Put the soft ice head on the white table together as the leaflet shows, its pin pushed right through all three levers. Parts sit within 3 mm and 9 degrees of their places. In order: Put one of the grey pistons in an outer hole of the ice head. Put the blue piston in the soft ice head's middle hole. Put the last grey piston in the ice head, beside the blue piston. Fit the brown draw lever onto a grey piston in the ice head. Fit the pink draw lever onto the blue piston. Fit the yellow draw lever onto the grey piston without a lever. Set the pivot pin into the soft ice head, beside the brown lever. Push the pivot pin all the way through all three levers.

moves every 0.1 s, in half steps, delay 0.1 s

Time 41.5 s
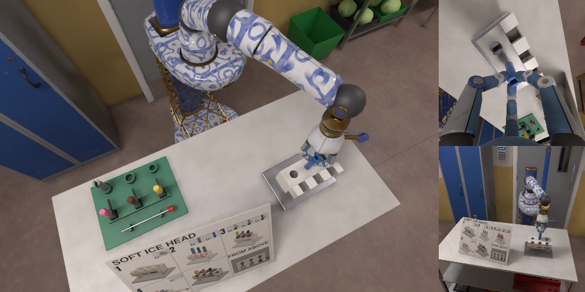C566 R568672316508599488444494417013t500486647i512507646m487507647e501600374

R500558500t500520489i481487488m521484485
R498556500t500521488i480487487m522483484
R500550498t500520488
R500540498
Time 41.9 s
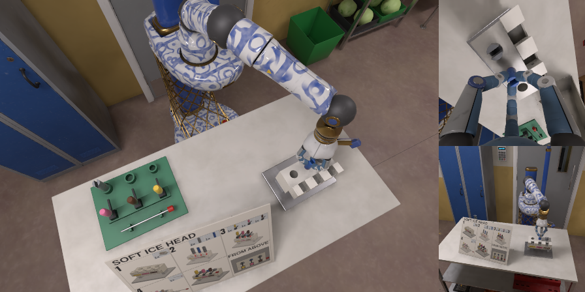C566 R568682316507599488444494417013t500486647i512507645m487507646e501603372

R500528500
R500518500
Rt500515492i485489491m517487489
R498510500t500505498i495496497m506495497
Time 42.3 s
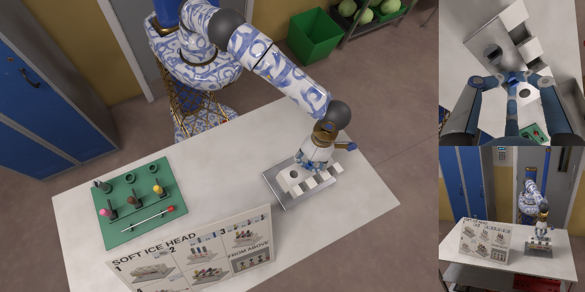C566 R568687316508599488444494417013t500487646i512507645m487508646e502604371

R498504500t500499500i501500500m499500500
R500500500t500499500
R500494500t500498500i501501500m498501500
Rt500498500i501501500m498501500
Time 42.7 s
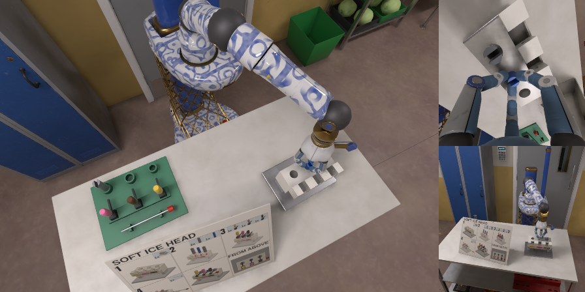C566 R568687316508599488444494417016t500484647i514508646m486509647e502604371

Rt500494500i504503500m495502500
Rt500492500i508504500m494503500
hold
Ri504502501
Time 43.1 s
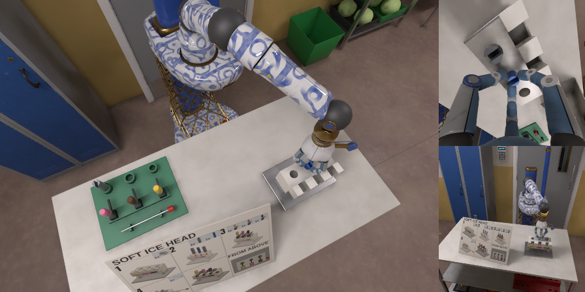C566 R568686316507599488444494417027t500479647i518511646m482511647e502604372

R500498500
R498486500
R496474502t500498500i501501500m498501500
R484464503
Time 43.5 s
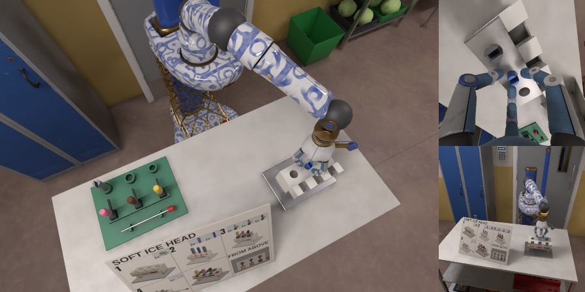C566 R568685316507599488444494417034t500475647i522513647m479512647e501603372

R468460501t500498500m498501500
R442466496e452470506
R420476493e436466505
R403486490e428464509
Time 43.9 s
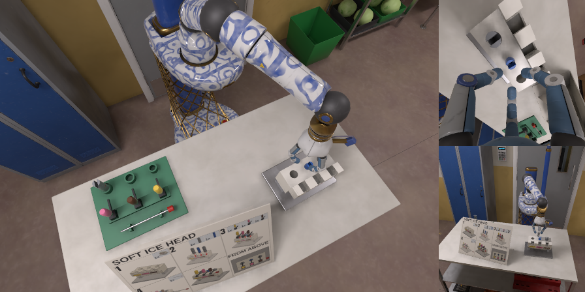C566 R561678316508599488444494417038t500473647i523514647m477513647e495598374

R396490490e427464515
R390496491e429468517
R388498491e431472519
R390500491500502500500e435478521
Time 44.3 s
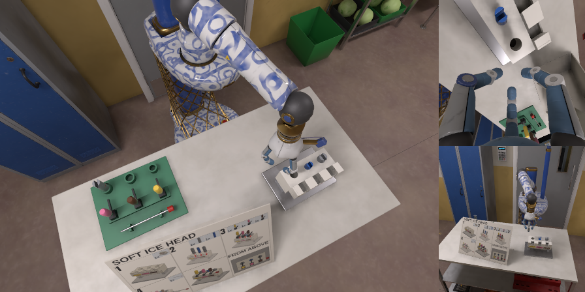C566 R540675314508599487444494417038t500473647i523514647m477513647e480590377

R392500491e439482521
R392502491e441486520
R390504491
R388504491
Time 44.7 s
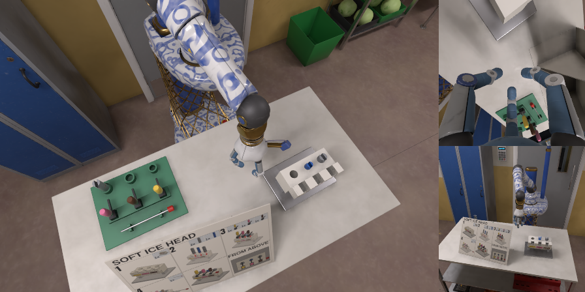C566 R516676312508599487443494418038t500473647i523514647m477513647e466586381

R390504493
R392506493
R390508493e447502516
R390508495e445506516
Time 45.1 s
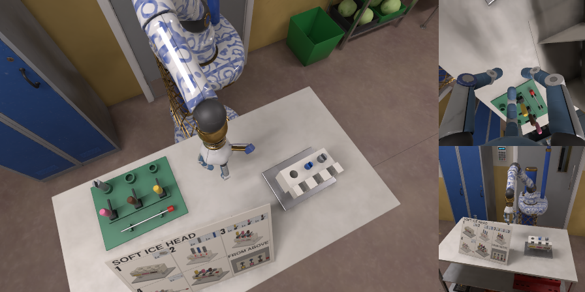C566 R493677311508599487443494418038t500473647i523514647m477513647e455584386

R390508495e449508516
R390510495e453510516
R390510495e453512514
R390510495498502502500e453516514
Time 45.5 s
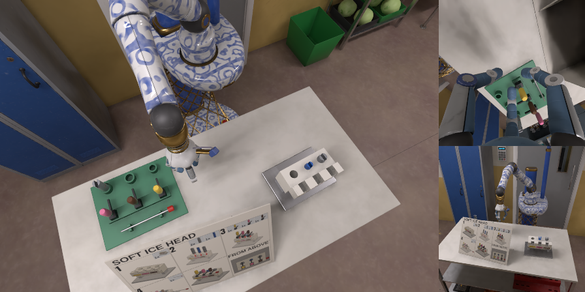C566 R470679309509599487443494418038t500473647i523514647m477513647e444586389

R392510495
R392512497
R392512497
R390514495
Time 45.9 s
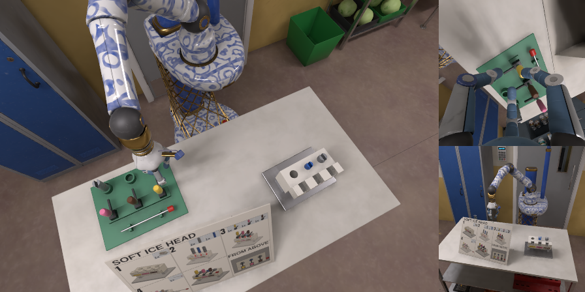C566 R446681308508599486442493419038t500473647i523514647m477513647e434590392

R390514497500502500500
R392514497e454538502
R392514497e456544500
R392516497e462546498
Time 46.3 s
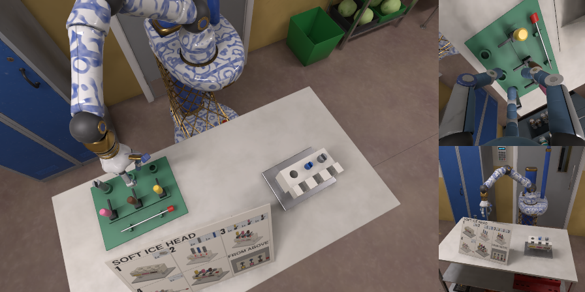C566 R423684307509599485442493419038t500473647i523514647m477513647e424597393

R394516496e468548493
R402516496e472548489
R412516498
R436512499
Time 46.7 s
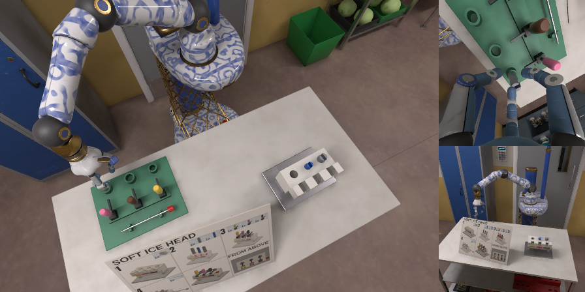C566 R401687306509598485442493419038t500473647i523514647m477513647e417607391

R462506498
R484502499
hold
hold
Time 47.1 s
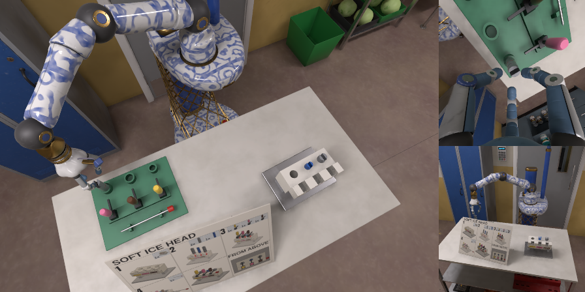C566 R391689306509598485442492419038t500473647i523514647m477513647e415613389

hold
hold
R502508496
R504516492498500500500
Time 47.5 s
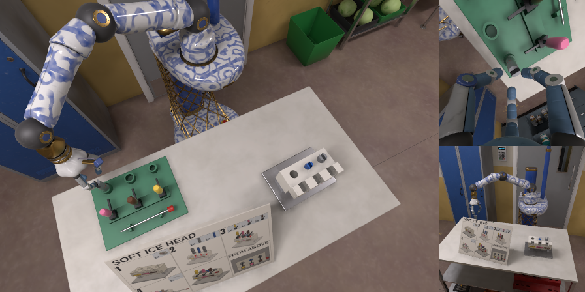C566 R391689306508598485442492419038t500473647i523514647m477513647e415613390

R504524490
R504528492
R504526494
R502522496
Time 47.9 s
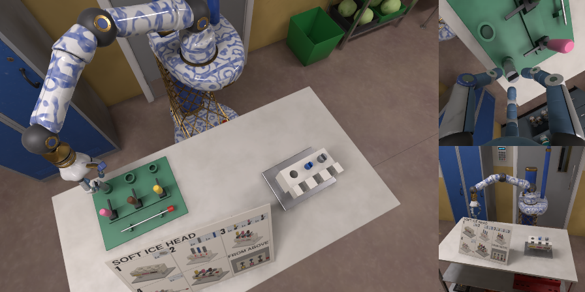C566 R392694304508598484442492419038t500473647i523514647m477513647e415615388

R502512498
hold
hold
Rt500503500i497498500m503498500
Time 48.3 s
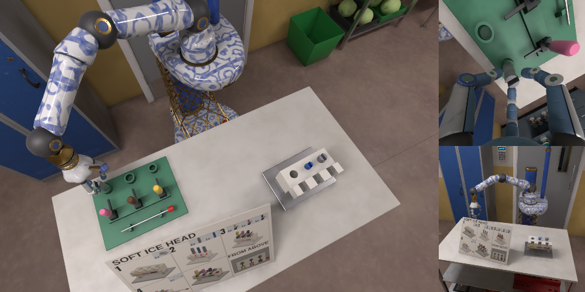C566 R392696304508598484442492419038t500473647i523514647m477513647e415616387

Rt500505500i495497500m505497500
Rt500505500
Rt500505500i495497500m505497500
Rt500505500i495497500m505497500
Rt500505500i495497500m505497500
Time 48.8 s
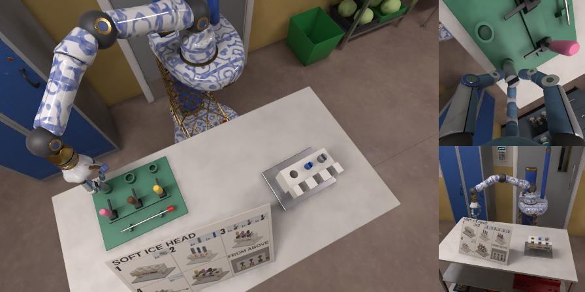C566 R392696304508598484442492419027t500479647i518511647m481510647e415616387

Rt500501500i495497500m501500500
Rt500504498i495497497m506497497
Rt500511494i486491491m515491491
Rt500518491i479488486m523487486
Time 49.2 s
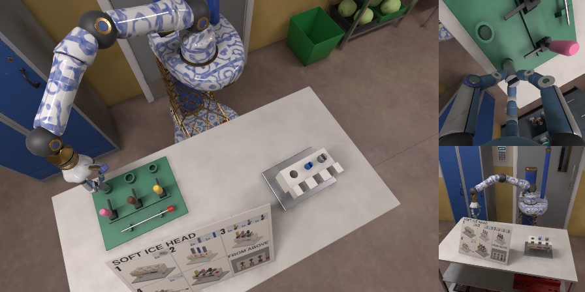C566 R392696304508598484442492419021t500481647i515509647m484509647e415616387

Rt500514494i483490490m518490490
Rt500513494m518490490
Rt500513494m518489490
Rt500514493i483490489m519489489
Ri482490489
R500498500t500515493m520488488
R500486500i481489489
R500472500t500516492i481489488
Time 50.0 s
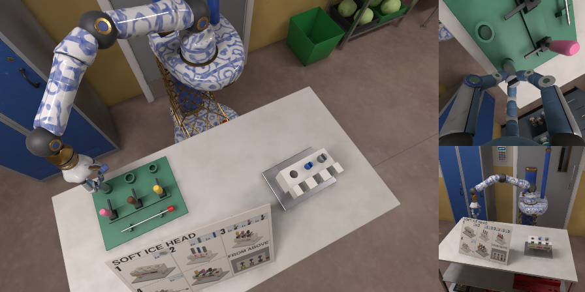C566 R392696304508598484442492419018t500483646i514508646m485509646e415616387

R508456502i480489488m521487487
R518444503
R540442508i480488487m522487486e509456520
R563448513t500518490i478487485m524486484
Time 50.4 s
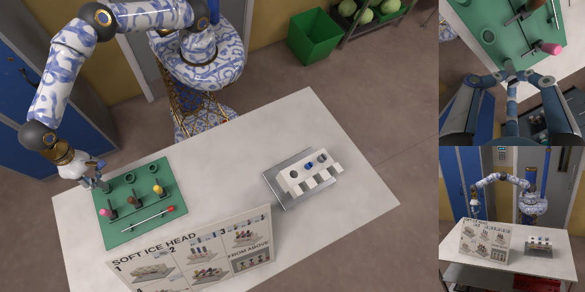C566 R395686304508598484442491419018t500483646i514508646m485509646e416611389

R583454515
R599458516
R607462514500498498500t500518491
R607466514
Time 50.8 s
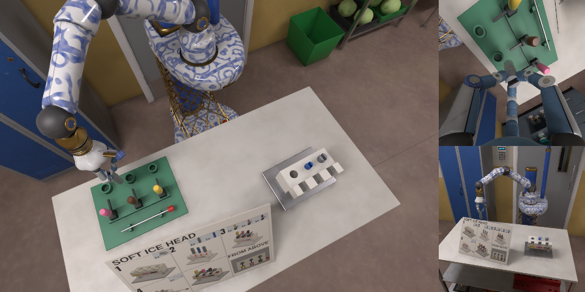C566 R413677307508598484442491419018t500483646i514508646m485509646e421598394

R607470512502498498500e538458510
R608472509e538464506
R610474507502498500500e542468502
R610474505e544470500
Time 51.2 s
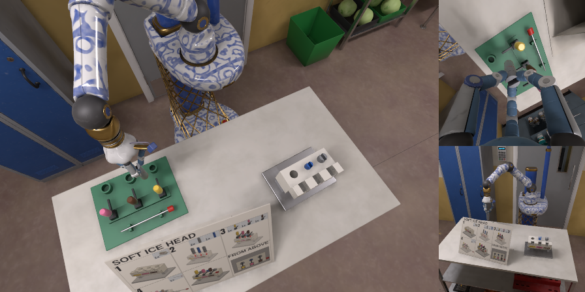C566 R436671310508598485443492418018t500483646i514508646m485509646e430588397

R612476505e544474496
R610478503
R610480503500498498500
R612482501
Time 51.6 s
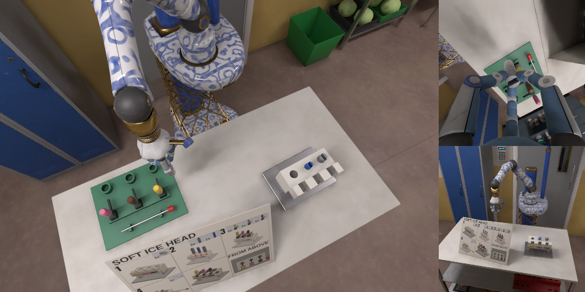C566 R459666311508599485443492418018t500483646i514508646m485509646e440582397

R612482499502498500500
R612482499e543498478
R612484497e541502478
R610486497e545504474
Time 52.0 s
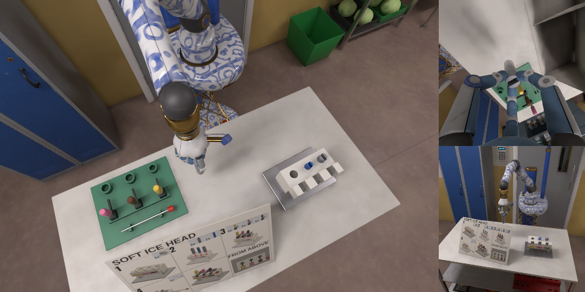C566 R483663311507599487444493417018t500483646i514508646m485509646e450580393

R612488497500498500500e549506472
R614488495e551512470
R612492495i478488486m523485484
R612494495
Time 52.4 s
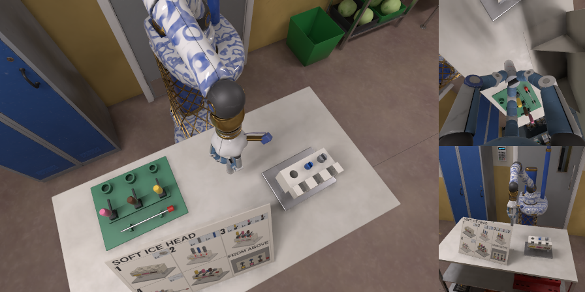C566 R507660310507599487445493417018t500483646i514508646m485509646e460581387

R612496495500498498500
R614498493
R612502493500498500500
R612506497
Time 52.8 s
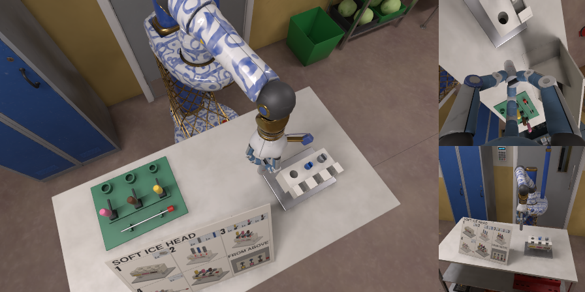C566 R531660309508599488446494416018t500483646i514508646m485508646e474587380

R604510500e569540471
R590512500
R564510499
R542506500
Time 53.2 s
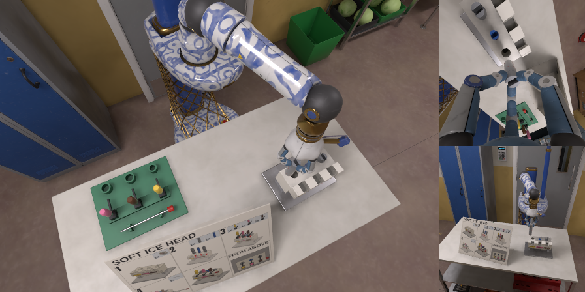C566 R551662309507599488446494416018t500483646i513508646m485508646e489595374

R518502499
hold
R500498500
hold
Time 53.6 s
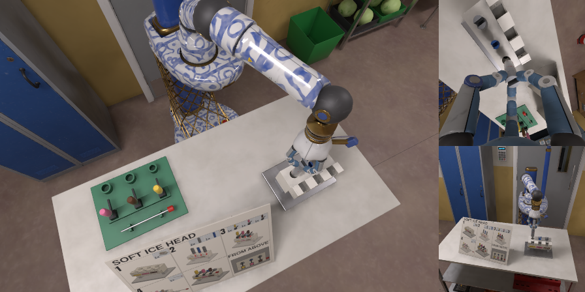C566 R555663308507599488446494416018t500483646i513508646m485508646e493598373

hold
hold
R502514504502496500500
R504528508502494502500
R502530506
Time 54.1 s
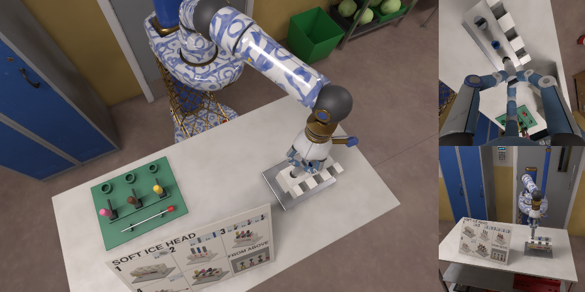C566 R555664309508599488447494415018t500483646i513508646m485508646e493598373

R500522502
R500522500
R500528500
R500536502
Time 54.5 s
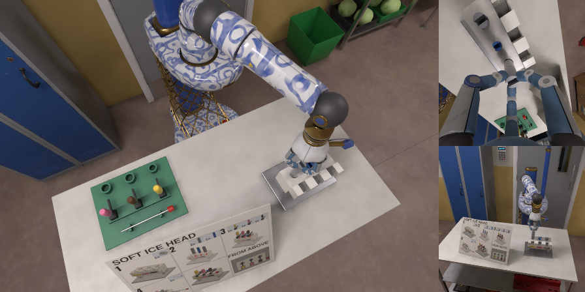C566 R556669309507599489449494414018t500483646i513508646m485508646e494599372

R500546500
R500556498
R500562498e495522484
R500560500
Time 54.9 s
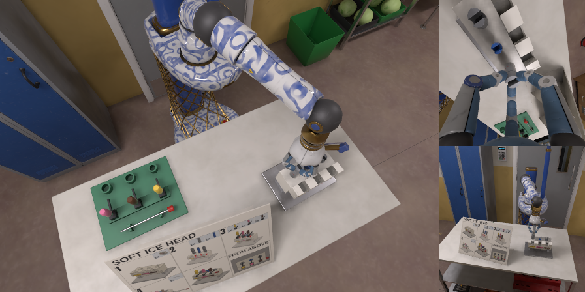C566 R556677310507599489448494415018t500483646i513508645m485508646e494601371

R500556500t499518490i479488487m523485485
R500544500
R500532500
R500522500
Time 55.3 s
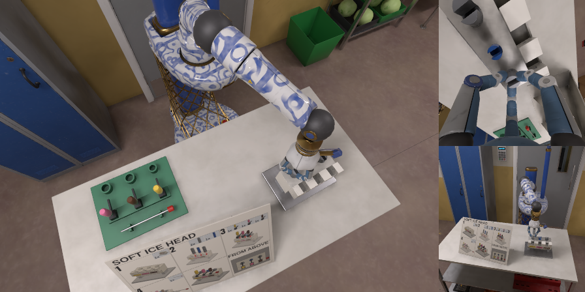C566 R556686310507599488448494415018t500483645i513508645m485508646e493604369

Rt499514494i484490491m518488490
R500510500t500505498i494496497m506496497
R500506500t500499500i501500500m499500500
R500500500t500499500i501500500m499500500
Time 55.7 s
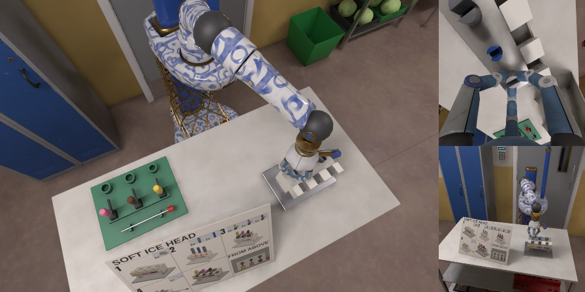C566 R556687310507599488448494415018t500483646i514509646m485509646e493604369

R500494500t500498500i501500500m499500500
Rt500498500i501501500m499501500
Rt500494500i506503500m495503500
Rt500493500i508504500m493504500
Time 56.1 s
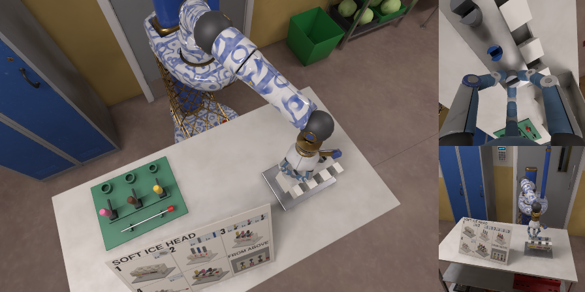C566 R556686310507599489448494415024t500480646i516510646m482510647e493604369

Rm495503500
R498496500i504501500
R498486502t500499501
R496474502t500498501i502501501m498501500
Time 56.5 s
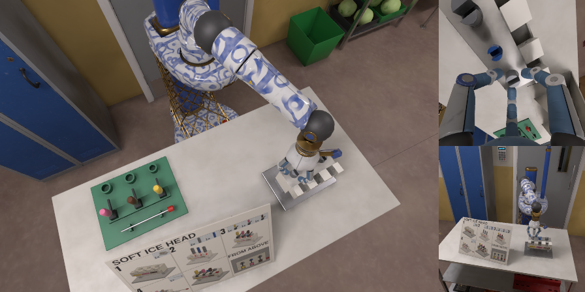C566 R556686310507599489448494415038t500474646i523514646m477514646e493604369

R484466503
R468464501498500500500t500498500i501501500
R442472498492504498500
R418480495486506497500e433448529
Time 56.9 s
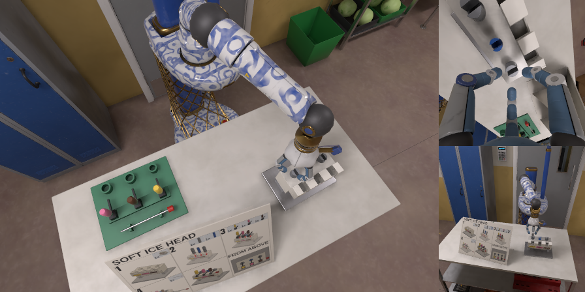C566 R553679310507599488449493415041t500472647i525514647m475514647e490599371

R400486494484508497500e425446535
R392492493484508497500e430448543
R390496493482508497500e436450547
R388500493482508497500
